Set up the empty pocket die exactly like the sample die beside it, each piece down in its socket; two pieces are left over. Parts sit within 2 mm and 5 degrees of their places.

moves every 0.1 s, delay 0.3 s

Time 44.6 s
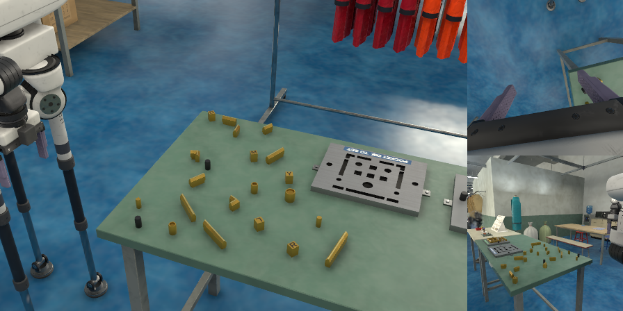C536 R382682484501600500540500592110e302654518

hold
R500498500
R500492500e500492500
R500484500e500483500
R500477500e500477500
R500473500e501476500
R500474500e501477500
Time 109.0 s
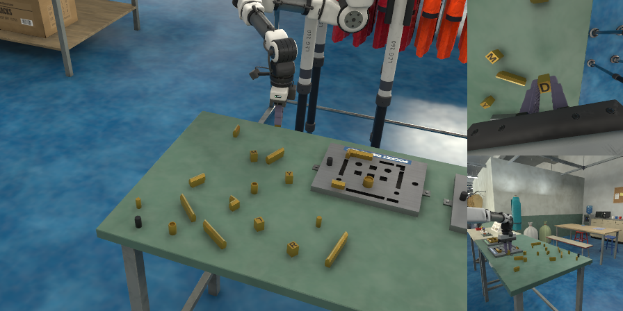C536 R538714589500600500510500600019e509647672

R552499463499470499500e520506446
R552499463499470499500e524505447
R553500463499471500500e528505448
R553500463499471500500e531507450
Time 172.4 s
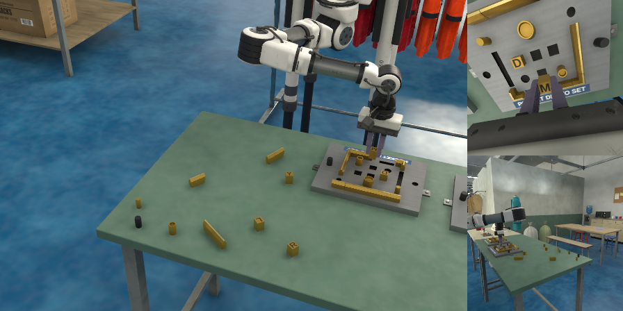C536 R600721557500600500408500538019e513652583

hold
R500500500
hold
hold
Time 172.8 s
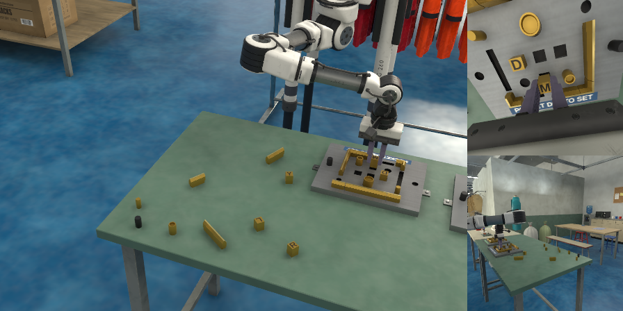C536 R600726557500600500407500537019e514654582

R499500500
R499501500
R499503500
R500504500
R500505500
R500505500
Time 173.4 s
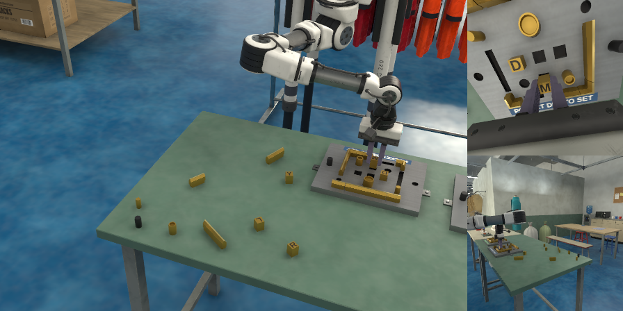C536 R600727557500600500407500537019e514654583

R500505500e499500500
R500504500e499500500
R500502500e500498500
hold
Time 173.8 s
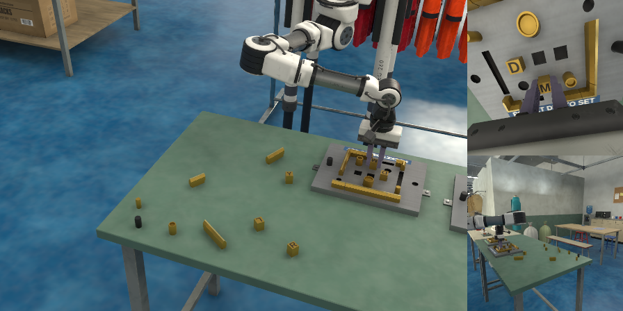C536 R600729557500600500407500537019e514655582

hold
hold
R500501500500500500510
R500501500500500500507
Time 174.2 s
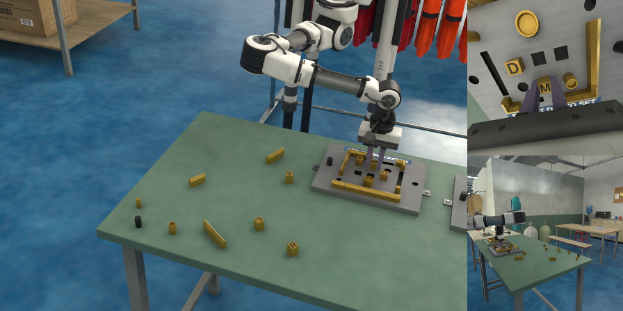C536 R600729557500600499407500537019e514655582

hold
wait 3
R500500500
hold
hold
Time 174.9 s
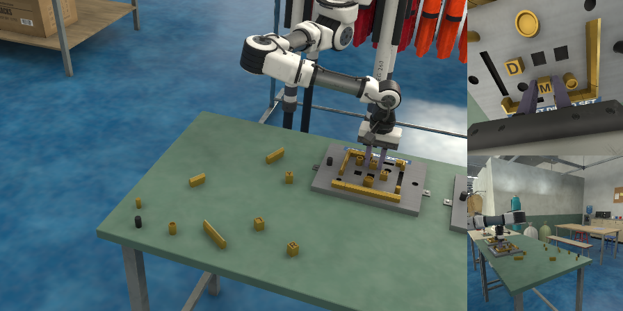C536 R600730557500600500407500537026e514655582

hold
R500495500
R500488500500500500508
R500480500
R500476500
R500476500
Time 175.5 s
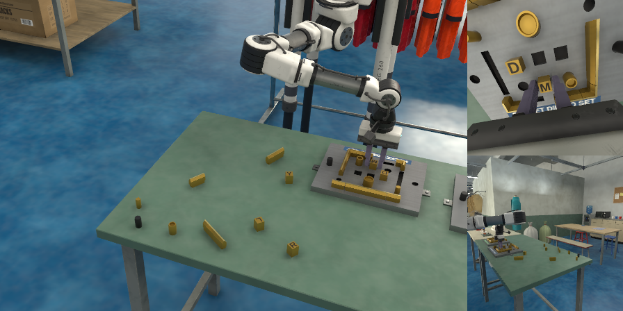C536 R600727557500600500407500537026e514654583

R500479500
R500485500e499491502
R500491500e500492501
R500496500
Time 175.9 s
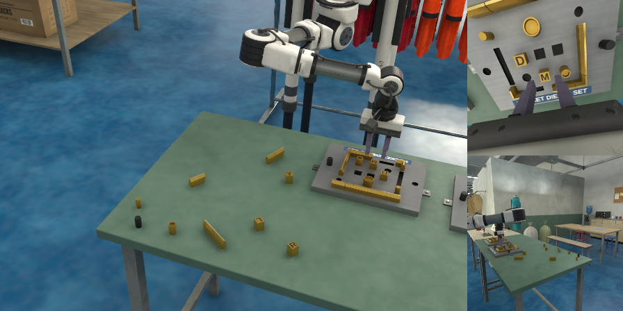C536 R600717557500600499407500537034e513650584

hold
R500500500
hold
hold
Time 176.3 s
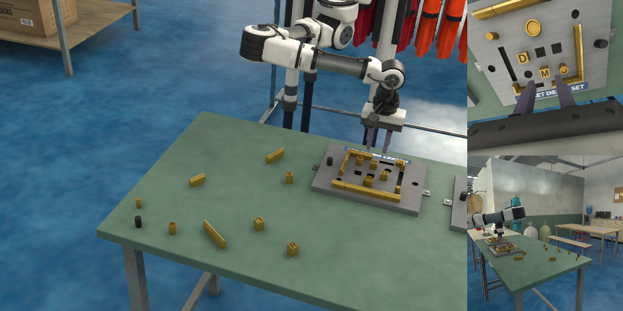C536 R600715557500600500407500537034e513648584

B503496500
B508489500
B514480500
B519473500
B522467499
B525463499
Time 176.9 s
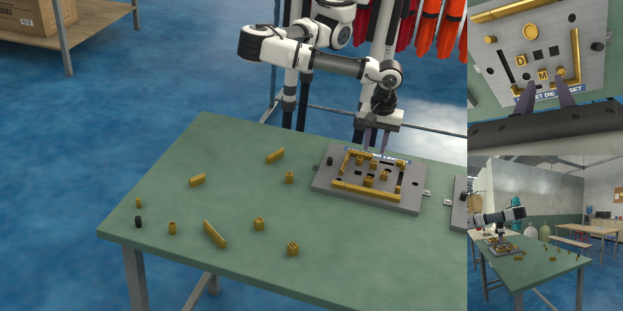C536 R595715555500600500407500537034e508648583

B527462500
B527462500
B525464500
B522467499
